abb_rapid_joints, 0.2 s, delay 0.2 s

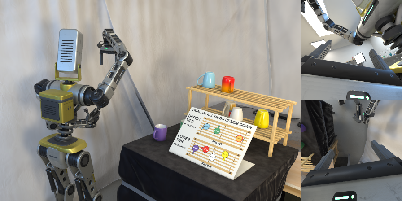R joints 135 11 -91 63 -52 115 -120, 400 -45 424, 0 0 -100, 0 100 0, 110. L joints 15 10 -41 79 155 -99 49, 274 -4 118, -48 -48 74, -87 15 -47, 110. Torso joints 456. Base. Camera -1303 -1220 784, 86 42 -29, 45 -89 3
T_ROB_R: MoveAbsJ [134.9,11.0,-91.0,62.7,-51.8,115.1,-119.8], vmax, fine, tool0;
T_ROB_R: g_MoveTo 110.0;
T_ROB_L: MoveAbsJ [15.4,10.0,-40.6,79.2,154.8,-99.4,48.8], vmax, fine, tool0;
T_ROB_L: g_MoveTo 110.0;
Set_torso [456.3];
Set_base [0.0,0.0,0.0];

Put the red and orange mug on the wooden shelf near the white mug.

T_ROB_R: MoveAbsJ [134.8,10.9,-91.1,62.6,-51.8,115.2,-120.0], vmax, fine, tool0;
T_ROB_L: MoveAbsJ [15.5,9.9,-40.6,79.0,154.8,-99.5,48.8], vmax, fine, tool0;
Set_base [43.0,-0.3,-1.9];
